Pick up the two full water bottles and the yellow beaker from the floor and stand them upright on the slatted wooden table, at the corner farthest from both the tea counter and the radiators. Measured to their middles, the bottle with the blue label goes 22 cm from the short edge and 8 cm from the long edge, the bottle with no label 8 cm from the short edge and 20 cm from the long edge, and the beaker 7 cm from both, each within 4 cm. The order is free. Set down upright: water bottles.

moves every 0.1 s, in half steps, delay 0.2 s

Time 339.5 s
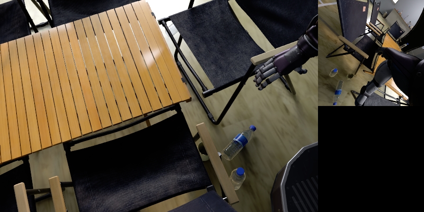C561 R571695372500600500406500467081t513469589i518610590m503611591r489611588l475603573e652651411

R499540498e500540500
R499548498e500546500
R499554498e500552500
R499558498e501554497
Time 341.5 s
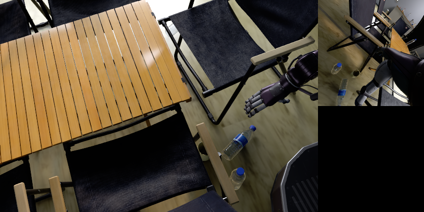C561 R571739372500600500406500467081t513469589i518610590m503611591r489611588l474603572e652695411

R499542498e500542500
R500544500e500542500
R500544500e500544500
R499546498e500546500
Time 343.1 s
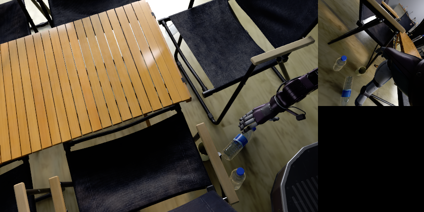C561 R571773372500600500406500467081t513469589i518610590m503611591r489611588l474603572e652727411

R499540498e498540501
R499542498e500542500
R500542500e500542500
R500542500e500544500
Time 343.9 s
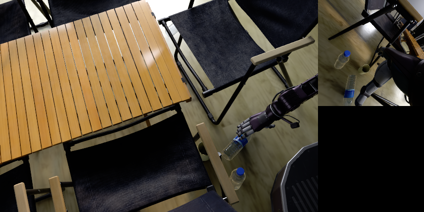C561 R571789372500600500406500467081t513469589i518610590m503611591r489611588l474603572e652744411

R500510500
hold
hold
hold
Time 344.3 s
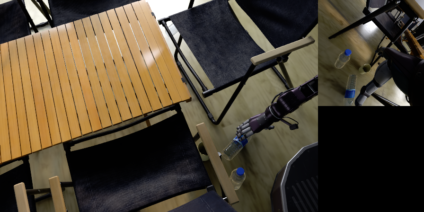C561 R571792372500600500406500467081t513469589i518610590m503611591r489611588l474603572e652748411

R497522508500512500500t499503503i500492506m500492506r500493506l502493507e513538479
R496548520500526500500t499511509i500488509m500487509r500488509l502489510e525580449
R492576532498544501500t500512509i500488509m500487509r500488509l501493507e534606424
R491592539498552501500i500492506r500490507l500496503e529598417
R491606543498560501500t500505503i500495503m500495503r500496503
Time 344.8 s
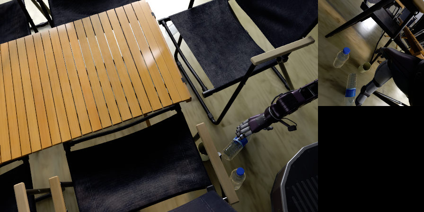C561 R571796374500600500403500475081t512472592i518604595m503605596r489605592l476597579e655755407

R492610545499560503500t500503502i500496502m500497502r500497502
R492612545499562503500t500503502i500496501m500499500r500498501
R494612546498562501500t500507502i500490503m500495501e492568414
R499612547498562501500t500497499i500500501m500499501e482558420
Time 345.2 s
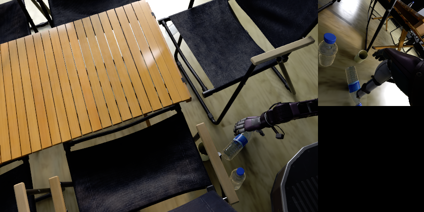C561 R569818383499600498402499518081t513483600i518595601m503596602r489596599l476592582e659777385

R503610547496560502500t500505501i500499501m500498501e477544440
R506606543495556502500t500518504i500493502m500495502e475528463
R506598539495550502500t500501500i500502499m500501500e472516486
R505582526497534503500t500495498e475510498
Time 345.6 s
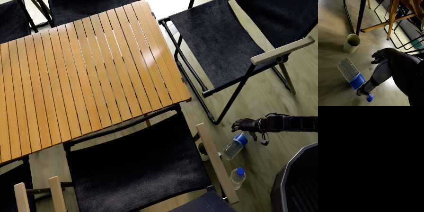C561 R569840392497600496417500556081t513486601i518592603m503594603r489595599l476593582e655786373

R502560514499518503500t500489497e479510496
R500534504e489508494
R500512500500502500500e496504495
hold
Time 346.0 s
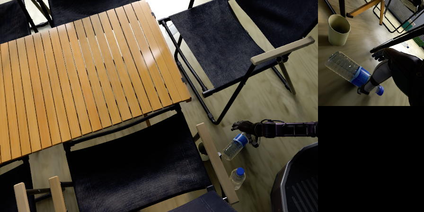C561 R569854396494600494430500571081t513486601i518594602m503594603r489595599l476593582e651788373

hold
R499518498t500503502i500494503m500495503r500495503l500495504
R498540495500502500500t500505503e484508494
R499558492i500493503m500494502r500495502e475510494
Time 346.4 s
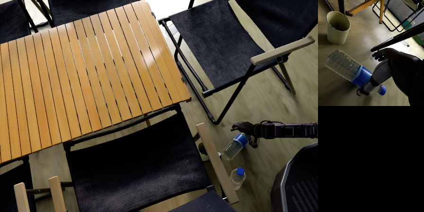C561 R569856396494600494430500572081t513485601i518594602m503595603r489595599l476593582e651788372

R497562493503502501500t500506502i500495501m500494500r500494501l500496503e471512489
R498554495i500499500m500499500
R498542495t500516504i500493502m500495501
R499532498t500503500i500497501m500498500
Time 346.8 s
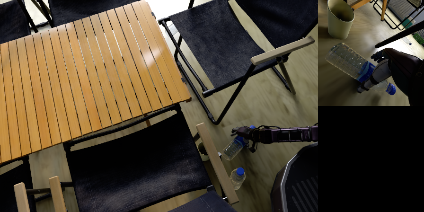C561 R569867395494600494431500573081t513490604i518586605m503587605r489588602l476587587e647790370

R497524499t500499500i500499500m500498500
R498514501
R500506500m500501500
hold
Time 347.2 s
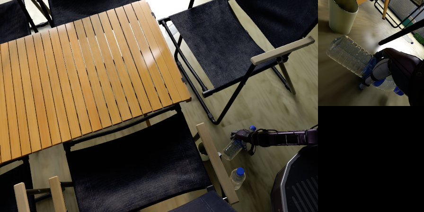C561 R568874394494600494431500573078t513494605i518584605m503585605r489586602l476585587e642792367

Rt500504500i500494500m500495500r500496500
Rt500505500m500495500
Rt500505500i500494500r500496500
Rt500504500i500495500m500495500r500496500
Rt500505500i500494500m500495500r500496500
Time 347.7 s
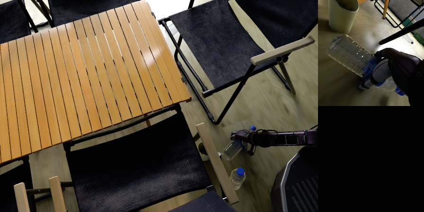C561 R568874395494600494431500573070t513497605i518579605m503581605r489583602l476585587e642793367

Ri500494500m500495500r500496500
Rt500504500i500494500m500495500r500496500l500503498
Rt500504500i500499500m500495500r500496500
Rt500504500m500495500r500496500
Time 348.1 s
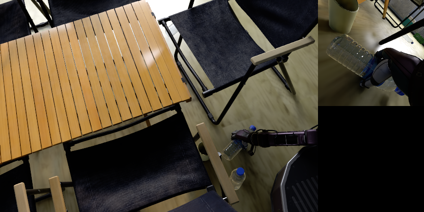C561 R568874395494600494431500573060t513502605i518574605m503576605r490578602l476585587e642793367

Rt500504500m500495500r500495500l500503498
Rt500499500m500498500r500495500
Rt500514499i500491500m500497499r500493500
Rt502529496i500483499m500493499r500497500
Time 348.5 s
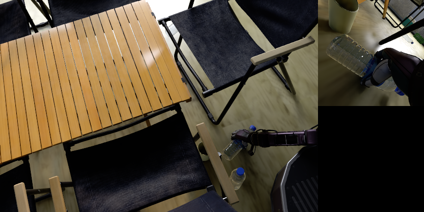C561 R568874395494600494431500573055t513505605i518573605m503572605r490574602l476589585e642793367

Rt503541490i500479497m500489498r500496500l500499501
Rt503538490r500495499
Rt503538489i499477496m500486497r500494499
Rl501497502
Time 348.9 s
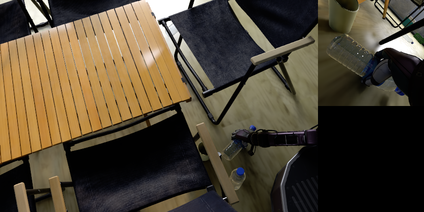C561 R568874394494600494431500573049t513509605i518571605m503570605r489572602l476590584e642793367

Rr500493500
hold
hold
Rl500498501
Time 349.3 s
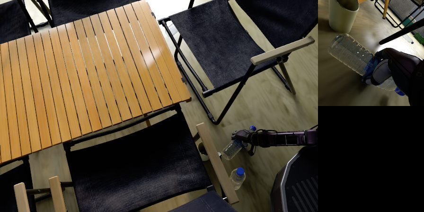C561 R568874394494600494431500572047t513511604i517570605m503570605r489571602l477587586e642793367

hold
R498494501
Rt502536489r501494499l500502499
hold
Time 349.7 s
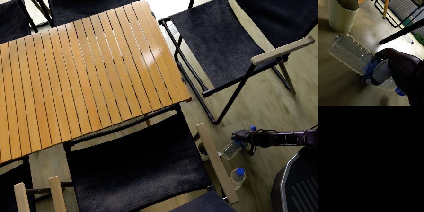C561 R568874394494600494431500572047t513510604i517570605m503570605r489571602l477585587e642793367

hold
R499474498503500501500
R499450498507498501500t501536489l500498501e530488513
R497420497515498504500e541484519
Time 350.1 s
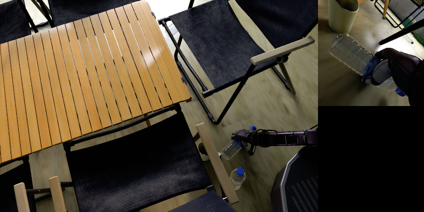C561 R568874395494600494431500573047t514510604i517570605m503569605r489570602l477587586e642793367

R491398495523496507500e543480522
R488386492531496510500i500477496m501488498l500502499e538480522
R485384491537494510500e531482519
R485390491539494509500e522490505
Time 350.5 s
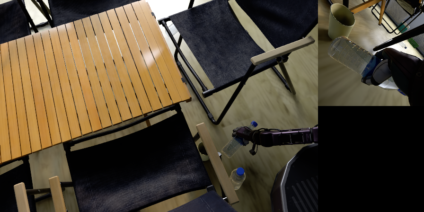C561 R567860394491600504430491571047t513510604i517570605m503569605r490570602l477585587e649790370

R483392492540494511500e515496493
R481394491540494511500t501537489l500498501e509500491
R479396492539494509500e502500495
R478396495541494508500e497502499
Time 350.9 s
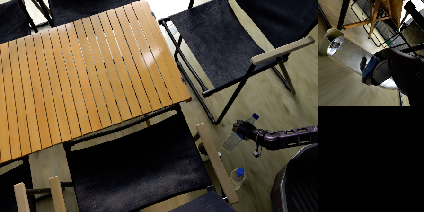C561 R564838394484595529429469563047t513510604i518570605m503569605r490570602l476587586e654787372

R478398495541492508500t503537489l500502499e493502503
R474398496540492506500e487504506
R470396496539490504500e479506503
R464394498538490503500i499478496l500499500e470504511
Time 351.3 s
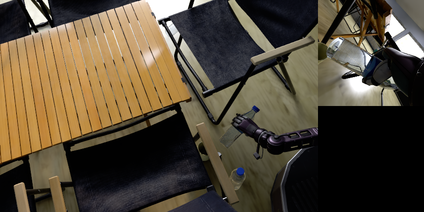C561 R560818393477582552429449549047t511510604i518570605m503569605r490570602l476586587e654788371

R459394501538490503500e461500526
R453396503537488499500e453502523
R449396503535488495500l500503499e446506517
R443396506532486492500
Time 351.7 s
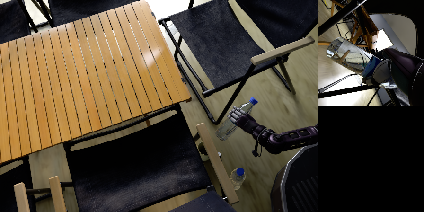C561 R553797394471565570428437529047t512510604i518570605m503569605r490570602l477586586e648788374

R440398507530486489500e426494535
R435402507527484486500e419488539
R433404506524484485500t504537489l500499501e414480543
R428404506523480483500e410466553
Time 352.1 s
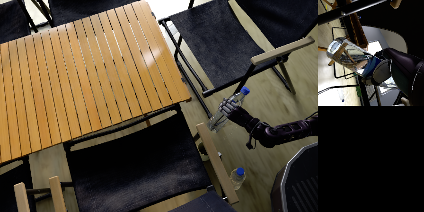C561 R542776395467550580423437507047t512510604i518570605m503569605r490570602l476589585e636788379

R427406504522478481500e409460547
R426410502521478479500l500498501e410454543
R424412501521476479500e413438550
R418414504521474479500e419418558
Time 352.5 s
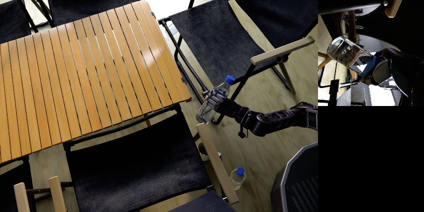C561 R528758397462540583416447488047t514510604i518570605m503568605r490569602l476588586e618783388

R414418503521472479500t501537489r500495500l500501499e426406559
R409426503522472481500e433402550
R405434503521472484500e439402540
R400444507522472486500t500537489l500502499
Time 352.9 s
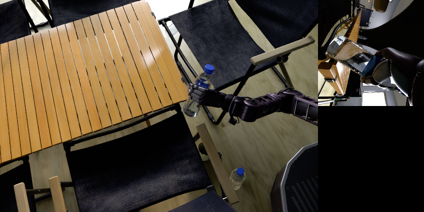C561 R511741397454534582413463467047t514510604i518570605m503568605r490569602l476586586e601768398

R396456512523474488500
R391468516524474489500
R387480518523474492500
R386492520522476495500
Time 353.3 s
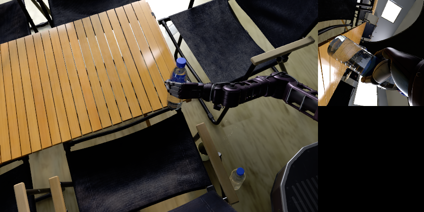C561 R491730398443526578418480447047t514510604i518570605m503568605r490569602l476589585e589750403

R388504519523476496500
R394518517522478499500
R402530515520480500500
R422540513516484502500
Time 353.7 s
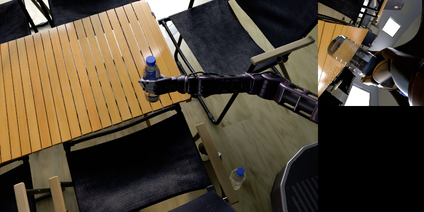C561 R468728402433517572426494433046t514510604i518570605m503568605r490569602l476589585e576742397

R449540508510490502500t499537489
R476536504505496502500
R489526500503498501500
R499514498
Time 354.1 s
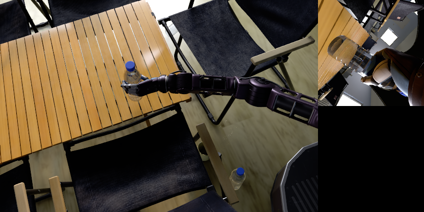C561 R452735405425510566434502425046t514510604i518570605m503568605r490569602l476589585e565734387

hold
hold
hold
hold
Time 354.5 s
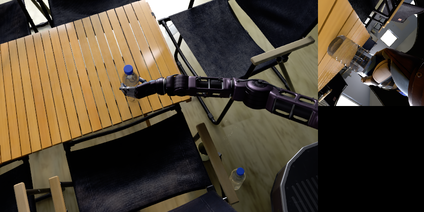C561 R450739406425508565435503424046t514510604i518570605m503568605r490569602l476589585e564733385

Rt498537489
R503496497497500497500
R503494497494500492500
R502492499491500489500
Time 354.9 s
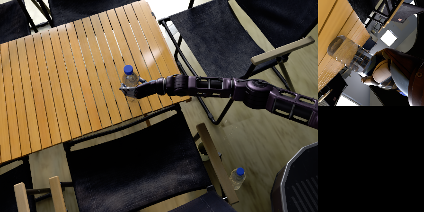C561 R450739406425509565435503424046t514510604i518570605m503568605r490569602l476589585e564734385

R502492499490500487500
R504498498491500489500
R503500497
R504504498
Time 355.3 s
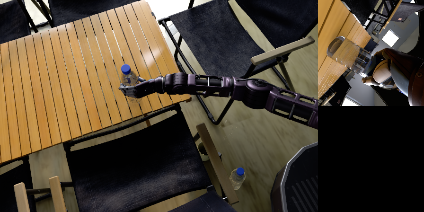C561 R450740406426518564435503424046t512510604i518570605m503569605r490569602l476589585e563730383

R504504498
R504506498
R504496498
Rt502536489
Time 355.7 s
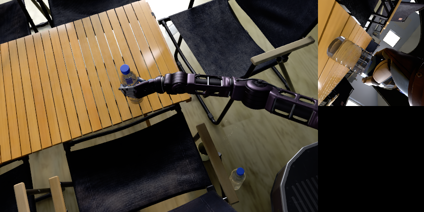C561 R450741406426520564435503424046t511510604i517570605m503569605r490569602l476589585e563731383

hold
hold
hold
hold
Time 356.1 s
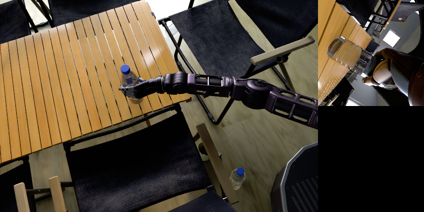C561 R450741406426520564435503424046t511510604i517570605m503569605r490569602l476589585e563731383

Rt502533491i500480497m501490498
Rt500516498i500491499m500495499r500498500
Rt500499500i500501500m500501500r500501500
R502498499t499498500i500503500m500503500r500503500l500503498
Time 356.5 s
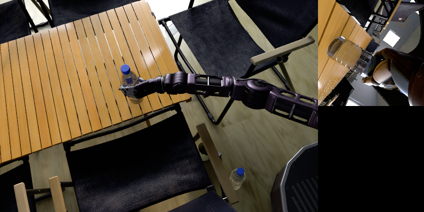C561 R450741406426520564435503424046t512510604i517570605m503569605r490569602l476589585e563731383

Rt499497500i500504500m500504500r500505500l500505497
Rt499488499i500512500m500513500r500512500l500510492
Rt500480498i500519498m500518500r500517500l499512489
Rt501480497i500511500m500514500r500513500
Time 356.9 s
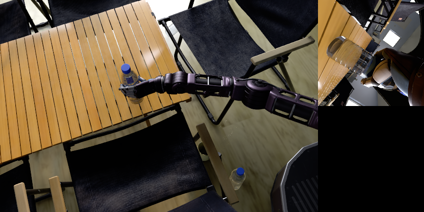C561 R450741406426520564435503424054t512506604i518573605m503571605r490572602l476591583e562731383

Rt501491499i500504500l499504496
Rt501501501m500501500l500498502
Rt500505502l501495505
Rl501493507
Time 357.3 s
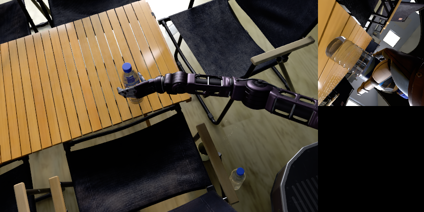C561 R450741406426520564435503424081t512486602i518588605m503588605r489588602l475603573e562731383

Rl501493506
Rl501491507
Rl500492506
hold
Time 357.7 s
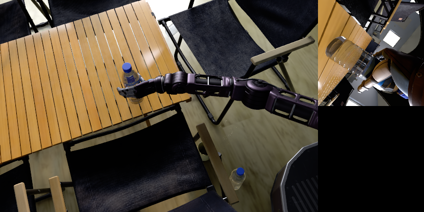C561 R450741406426520564435503424081t513491604i518586605m503588605r489588602l476596580e562731383

Rl500496502
Rt500497499i500504498m500504499r500504499l500501500
R509494491t500493497i500508496m500507497r500507497l500505497
R520490480
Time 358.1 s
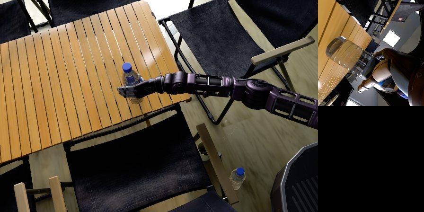C561 R450741406426520564435503424081t513491604i518586605m503588605r489588602l476588586e562731383

R536484468
R549478458i500505497
R572480459490500498500l500501499
R594488465477502493500
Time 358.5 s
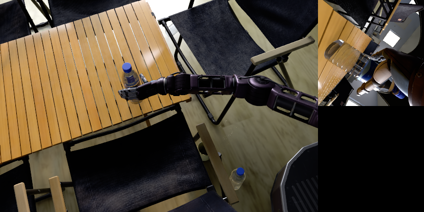C561 R453739402426520564435503424081t513485601i517590604m503594603r489594600l476592583e567733389

R610500481463504486500
R613512493452504482500l500501499
R615524503446504478500
R614530506443504475500
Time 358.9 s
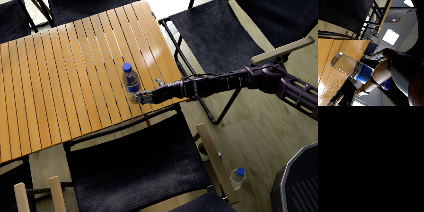C561 R470737396428531562434496425081t513485601i517591603m503595602r489595599l477591584e580734403

R612534505443506475500
R609538504440506474500l500502499e588388526
R606542501440506474500e578408513
R605546499441504472500e567420503
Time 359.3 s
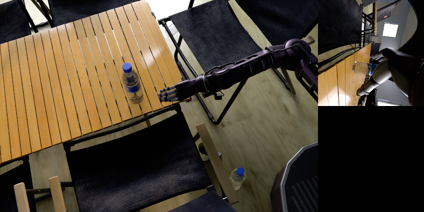C561 R493744396436561547430480432081t513484601i517591603m503595602r489595599l477590584e599716415

R600554488441504472500l499502498e550430495
R594560480443504471500
R585566471446506472500
R578572465448508473500l499503498
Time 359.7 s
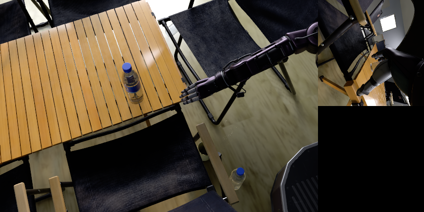C561 R516755394453587516423468446081t513484601i517591603m503595602r489595599l477591583e614696415

R570582460449508475500
R565590460453510477500
R560596462455514478500l500500499
R555598467457516482500l500499500e480556513
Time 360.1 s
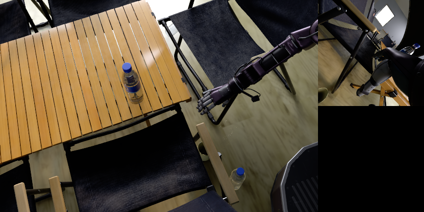C561 R530768388467594489415466459081t513484601i517591603m503595602r489595599l476593583e612692413

R552604474459518481500
R550606480459520481500
R548608481455520483500l500500501
R547610483453518484500
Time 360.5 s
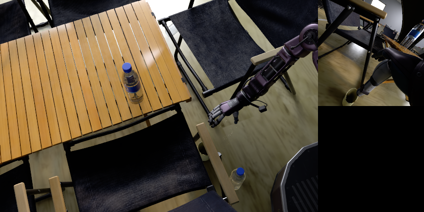C561 R541787381477590464408468479081t513484601i517591603m503595602r489595599l476592582e609702416

R544612485451516483500
R544614485446516482500
R542612481444514483500
R540612478444512483500
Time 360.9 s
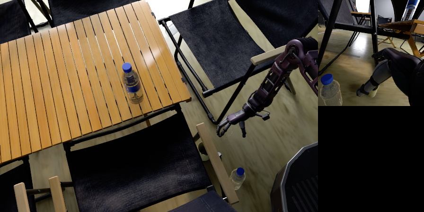C561 R552811376482574436402478502081t513484601i517592603m503595602r489595599l476593583e601727415

R534606469447510484500
R529602461450510485500
R518580457462508489500
R507554457477504493500
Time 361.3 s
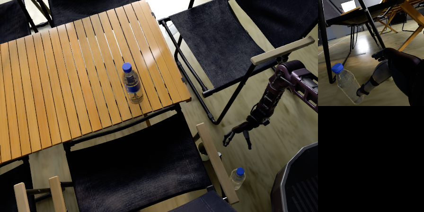C561 R559830372483551415401491514081t513484601i517592603m503595602r489595599l476592583e600747410

R500526471490502498500
R498510486
hold
hold
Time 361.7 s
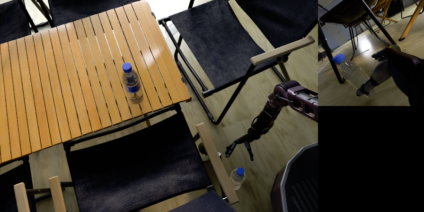C561 R561841364483534408402500518081t513484601i517592603m503595602r489595599l476592583e601764401

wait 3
R500500500
hold
hold
R498510477
R497520453t500504502i500494502m500495503r500495503l500493505
R493528431499500498500t500506503
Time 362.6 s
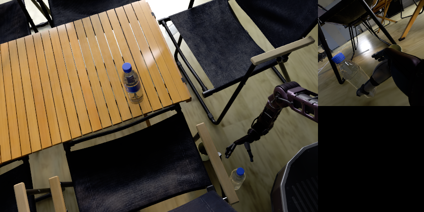C561 R561842363482534408402500519081t513484601i517592603m503595602r489595599l476592583e601764401

R491530425t500507503r500495502
R489526432t500506502m500494501r500494501e488528468
R491520445t500505501i500501499m500498500
R492514458t500516503i500495501m500495500
